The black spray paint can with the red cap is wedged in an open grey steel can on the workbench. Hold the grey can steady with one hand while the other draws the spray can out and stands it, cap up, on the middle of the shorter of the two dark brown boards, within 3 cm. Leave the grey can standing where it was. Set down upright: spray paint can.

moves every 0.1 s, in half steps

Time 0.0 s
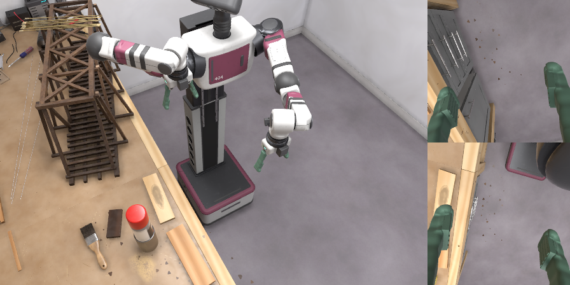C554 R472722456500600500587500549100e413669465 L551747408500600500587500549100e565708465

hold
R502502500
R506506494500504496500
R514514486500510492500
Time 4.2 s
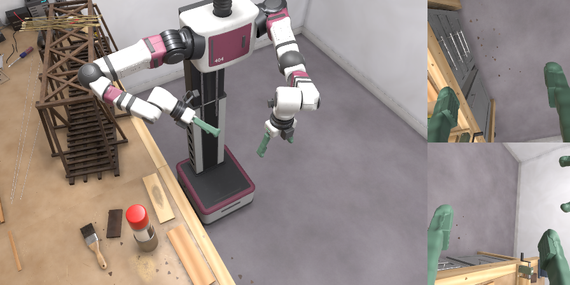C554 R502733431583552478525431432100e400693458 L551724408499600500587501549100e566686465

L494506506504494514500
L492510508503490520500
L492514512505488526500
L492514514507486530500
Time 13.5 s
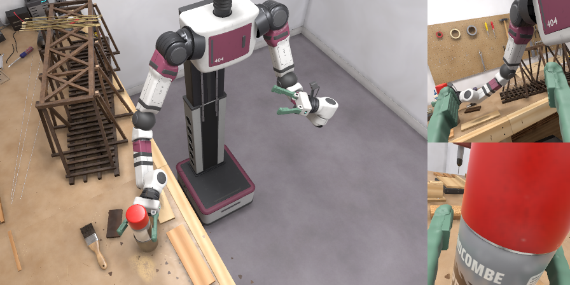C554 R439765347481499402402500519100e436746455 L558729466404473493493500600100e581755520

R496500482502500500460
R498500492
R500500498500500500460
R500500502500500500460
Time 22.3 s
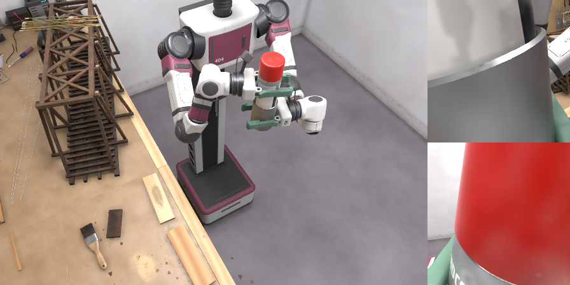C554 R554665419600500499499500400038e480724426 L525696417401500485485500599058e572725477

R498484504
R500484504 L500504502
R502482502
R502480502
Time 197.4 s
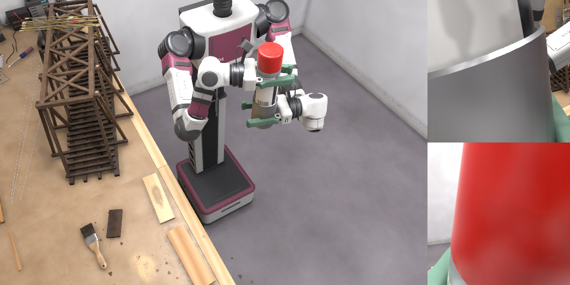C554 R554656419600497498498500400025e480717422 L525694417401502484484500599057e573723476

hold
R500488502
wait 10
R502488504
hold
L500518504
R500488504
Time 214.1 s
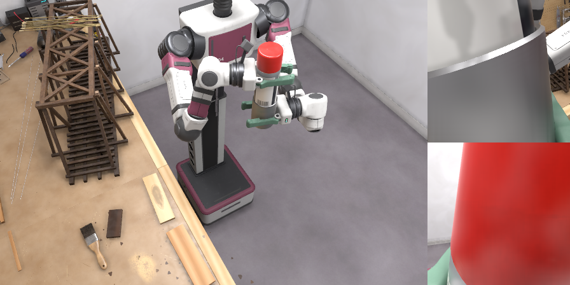C554 R554656419600497498498501400024e480717422 L525695417401502484484500599057e573724476

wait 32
R502490504498498508490
hold
hold
hold
hold
hold
hold
hold
hold
hold
hold
hold
hold
hold
hold
hold
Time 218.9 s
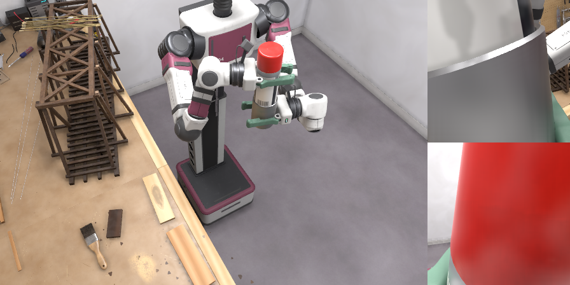C554 R554656419600497498498500400024e481717422 L525695417401502484484500599057e573724476

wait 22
L500516502500500506490
hold
R500488504
hold
hold
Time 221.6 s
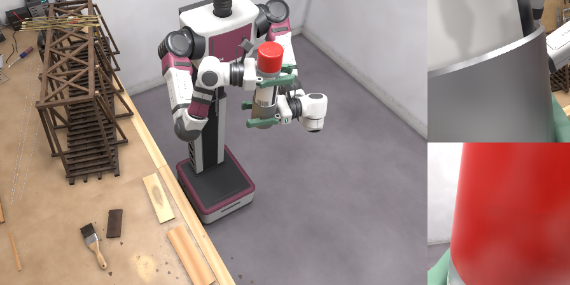C554 R554656419600497498498500400024e480717422 L525695417401502484484500599057e573724476

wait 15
R500488502
hold
hold
R502488504
hold
hold
hold
R500488504
hold
hold
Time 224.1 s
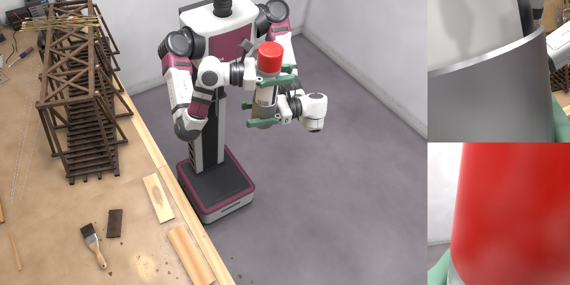C554 R554656419600497498498500400024e480716422 L525694417401502484484500599056e573723476

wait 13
R502486504
hold
hold
hold
R500488504
hold
hold
hold
hold
hold
hold
hold
hold
hold
R502486504
hold
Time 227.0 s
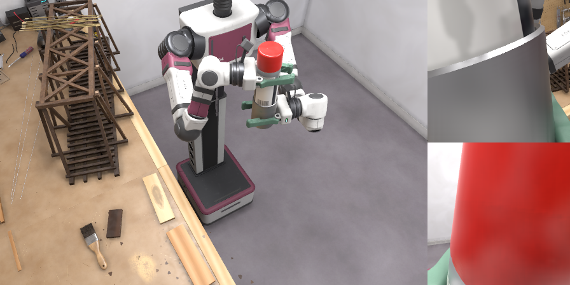C554 R554655419600497498498500400024e480716421 L525694417401502484484500599056e573723476

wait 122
R500488504
hold
hold
hold
hold
hold
hold
hold
hold
hold
hold
hold
hold
hold
hold
hold
hold
hold
hold
hold
hold
hold
hold
hold
hold
hold
hold
hold
hold
hold
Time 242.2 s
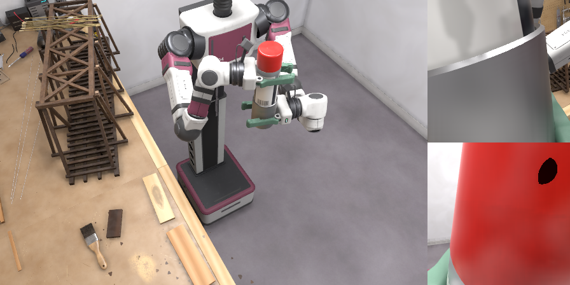C554 R554655419600497498498500400023e480716421 L525694417401502484484500599056e573724476

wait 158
R500488504
hold
hold
hold
hold
hold
hold
hold
R502488504
hold
hold
hold
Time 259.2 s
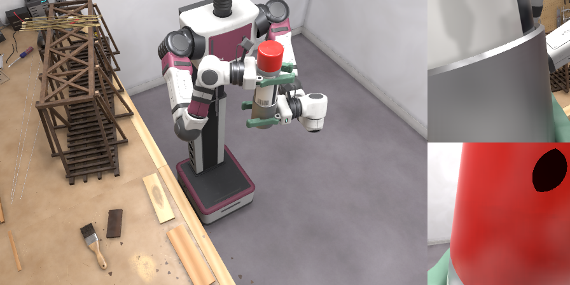C554 R554655419600497498498500400023e481716421 L525694417401502484484500599056e573724476

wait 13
R500488504
hold
hold
hold
R502488504
hold
hold
hold
hold
hold
hold
hold
hold
hold
hold
R500486504
hold
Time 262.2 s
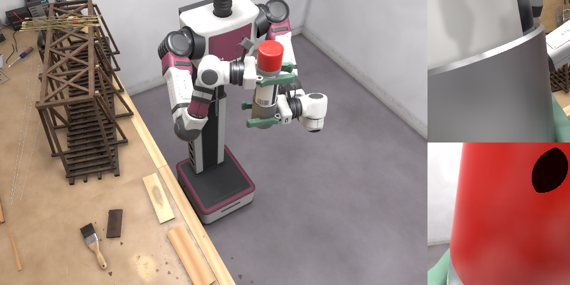C554 R554654419600497498498500400023e480715421 L525694417401502484484500599056e573724476

hold
hold
R502488504
hold
hold
hold
hold
hold
hold
hold
hold
hold
hold
hold
hold
R502486504
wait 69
R500488504
hold
hold
hold
hold
hold
hold
hold
hold
hold
hold
hold
hold
hold
hold
hold
hold
hold
hold
hold
hold
hold
hold
hold
hold
hold
hold
hold
hold
hold
hold
hold
hold
hold
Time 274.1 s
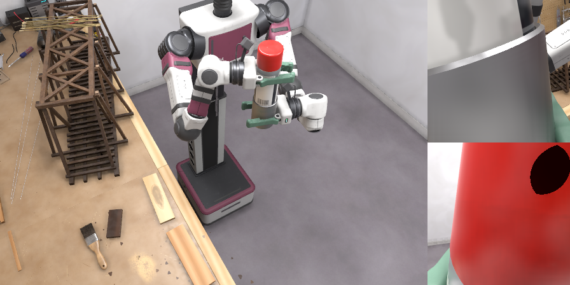C554 R554654419600497498498500400023e480715421 L525694417401502484484500599056e573724476

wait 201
R502488504
hold
hold
hold
hold
hold
hold
hold
hold
hold
hold
R500488504
hold
hold
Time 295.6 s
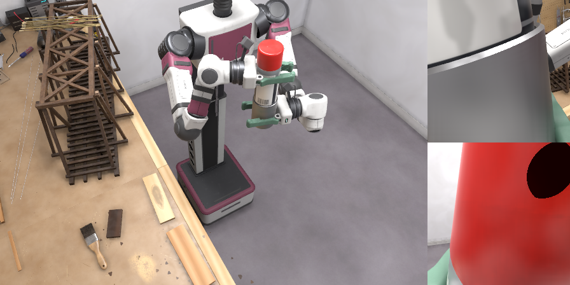C554 R554654419600497498498500400023e480715421 L525694417401502484484500599056e573724476

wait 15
R502488504
hold
hold
hold
R500488504
hold
hold
hold
hold
R502488504
hold
hold
hold
hold
hold
hold
hold
hold
hold
hold
R500486504
hold
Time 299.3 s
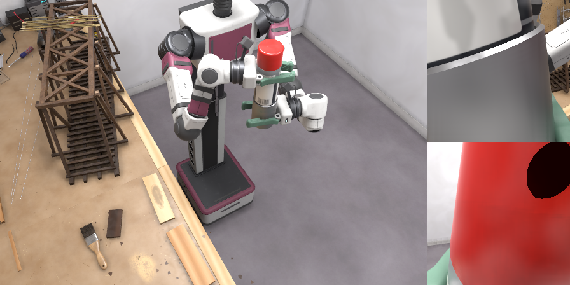C554 R554654419600497498498500400023e480715421 L525694417401502484484500599056e573724476

hold
R502488504
hold
hold
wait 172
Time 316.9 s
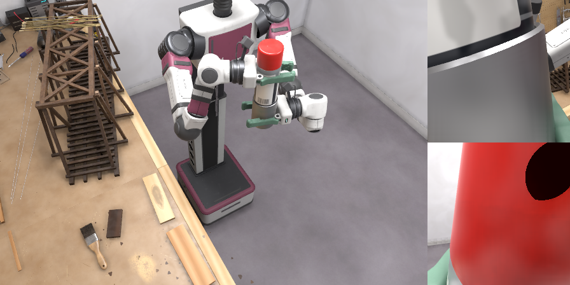C554 R554653419600497498498500400023e481714421 L525695417401502484484500599056e573724476

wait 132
R500488504
hold
hold
hold
hold
hold
hold
hold
hold
hold
hold
hold
hold
hold
R502488504
hold
hold
hold
hold
hold
hold
hold
hold
hold
hold
hold
hold
hold
hold
hold
R500488504
hold
hold
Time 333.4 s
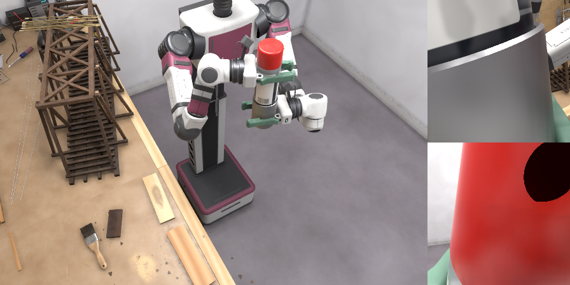C554 R554653419600497498498500400023e480714420 L525694417401502484484500599056e573724476

R502488504
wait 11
R500486504
hold
hold
R502488504
hold
hold
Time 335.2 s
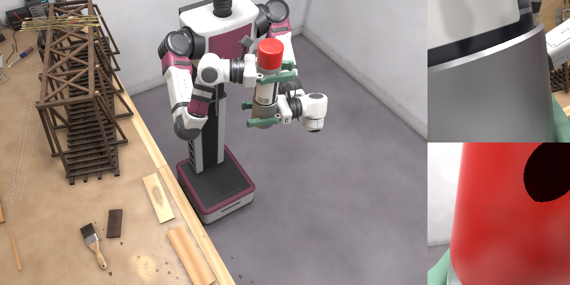C554 R554653419600497498498500400023e481714420 L525694417401502484484500599056e573724476

hold
hold
hold
hold
hold
hold
hold
hold
hold
R500486504
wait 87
R502488504
hold
hold
hold
hold
hold
hold
hold
hold
hold
hold
hold
hold
hold
hold
hold
hold
hold
hold
hold
hold
hold
hold
hold
hold
hold
hold
hold
hold
hold
hold
hold
hold
hold
hold
hold
hold
hold
hold
hold
hold
hold
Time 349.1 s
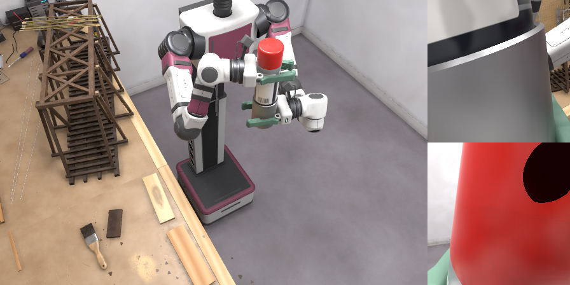C554 R554652419600497498498500400023e480713420 L525694417401502484484500599056e573724476

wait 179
R500488504
hold
hold
R502488504
hold
hold
hold
hold
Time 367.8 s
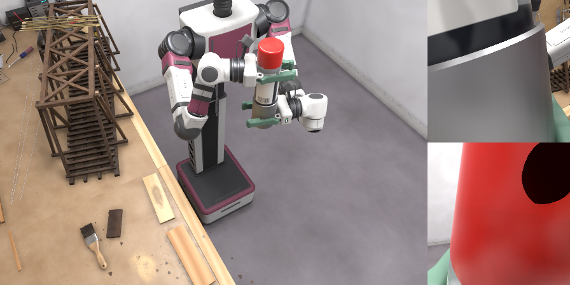C554 R554652419600497498498500400023e481713420 L525694417401502484484500599056e573724476

hold
hold
hold
hold
hold
hold
hold
hold
hold
hold
hold
hold
hold
hold
R500486504
hold
hold
R502488504
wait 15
R502486504
hold
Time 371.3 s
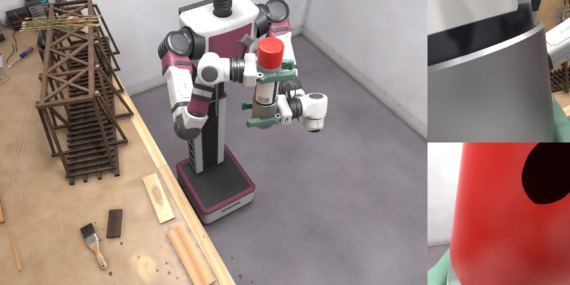C554 R554652419600497498498501400023e481713420 L525694417401502484484500599056e573723476

hold
hold
hold
hold
hold
hold
hold
hold
R500486504
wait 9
R502486504
hold
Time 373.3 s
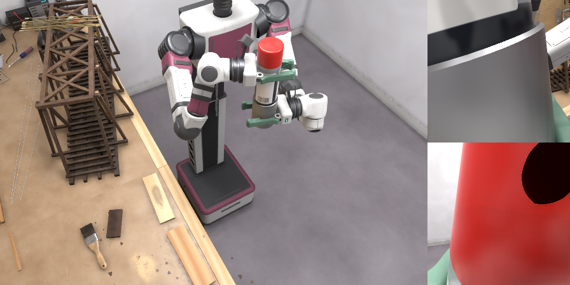C554 R554652419600497498498501400023e480713420 L525694417401502484484500599056e573723476

hold
hold
hold
hold
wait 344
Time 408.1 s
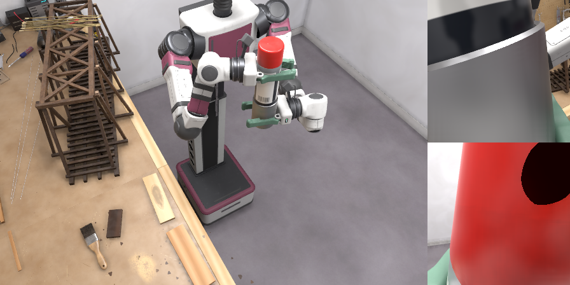C554 R554651419600497498498500400023e481712420 L525694417401502484484500599055e573724476

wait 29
R500488504
hold
hold
hold
hold
hold
R502488504
hold
hold
hold
hold
hold
hold
hold
hold
hold
hold
hold
hold
hold
hold
hold
hold
hold
hold
R500486504
hold
hold
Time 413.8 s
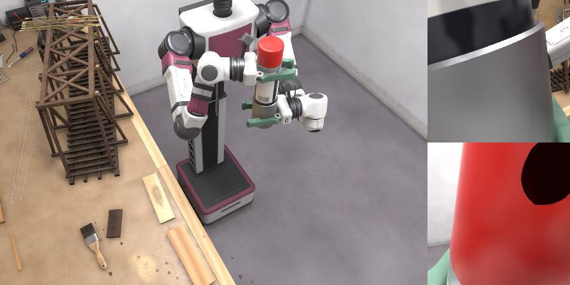C554 R554651419600497498498500400023e480712420 L525694417401502484484500599055e573723476

R502488504
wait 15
R502486504
hold
hold
hold
hold
hold
hold
hold
hold
R500486504
hold
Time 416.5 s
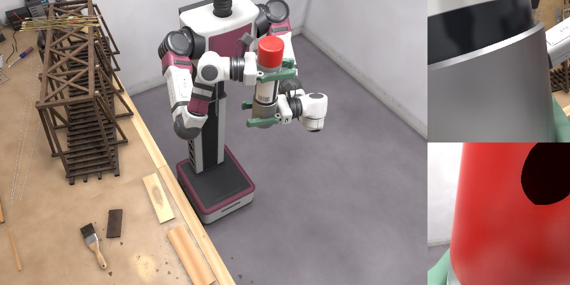C554 R554651419600497498498500400023e481712420 L525694417401502484484500599055e573723476

hold
hold
hold
hold
hold
hold
hold
hold
R502486504
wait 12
R502488504
hold
hold
hold
hold
hold
hold
hold
hold
R500488504
hold
hold
hold
hold
R502488504
hold
hold
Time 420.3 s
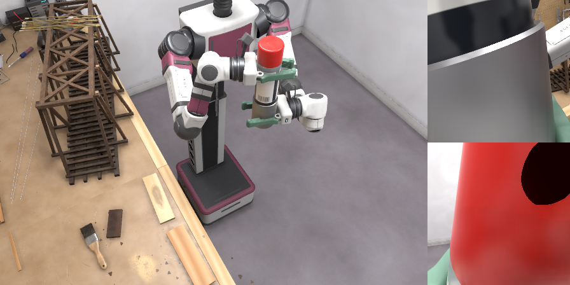C554 R554651419600497498498500400023e481712420 L525694417401502484484500599055e573723476

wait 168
R500486504
hold
hold
R502488504
hold
hold
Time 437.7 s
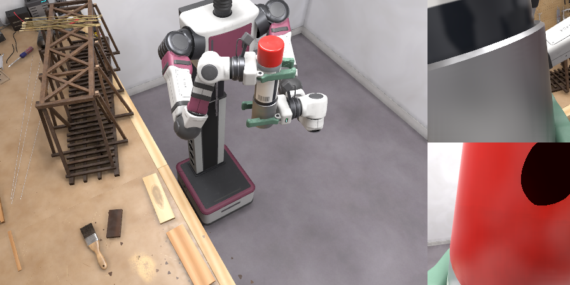C554 R554651419600497498498500400023e481712420 L525694417401502484484500599055e573723476

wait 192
R500488504
hold
hold
R502488504
hold
hold
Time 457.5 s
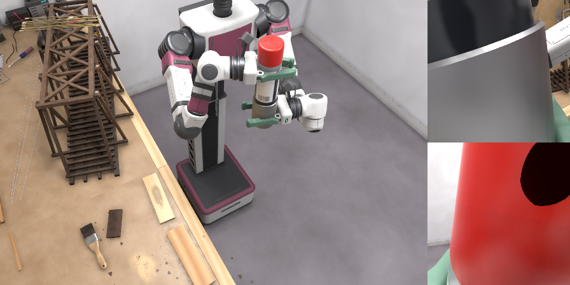C554 R554650419600497498498500400023e481711420 L525694417401502484484500599055e573724476

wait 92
R500488504
hold
hold
hold
hold
hold
hold
hold
hold
hold
hold
hold
hold
hold
hold
hold
hold
hold
hold
hold
hold
hold
hold
R502488504
hold
hold
hold
R500486504
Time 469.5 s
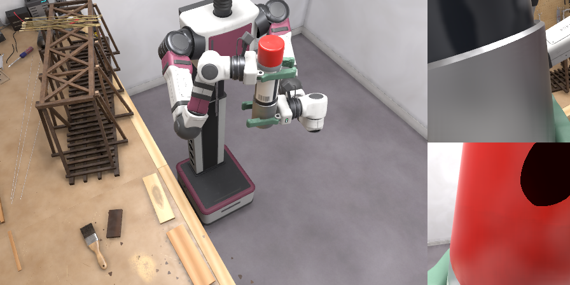C554 R554650419600497498498500400023e481711419 L525694417401502484484500599055e573724476

hold
hold
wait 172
R502486504
hold
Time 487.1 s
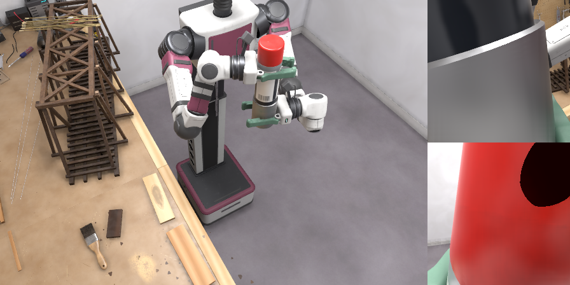C554 R554650419600497498498500400023e481711419 L525694417401502484484500599055e573724476

hold
hold
hold
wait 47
R500488504498498508490
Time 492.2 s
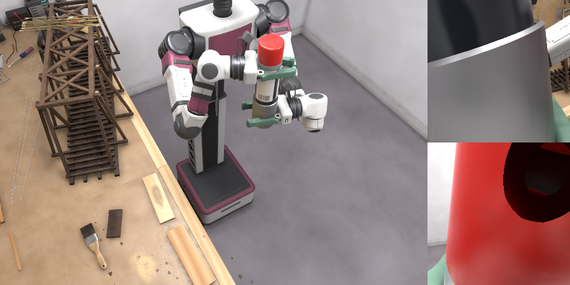C554 R554650419600498498498501400021e481711419 L525694417401502485485501599055e573724476

R500488504498500508490
R500488504500500508490
L500516502
hold
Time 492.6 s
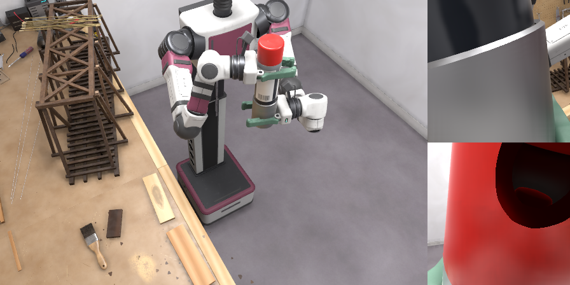C554 R554650419600498498498501400020e480710419 L525694417401502485485501599055e573724476

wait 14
R500486504
hold
hold
hold
R502488504
hold
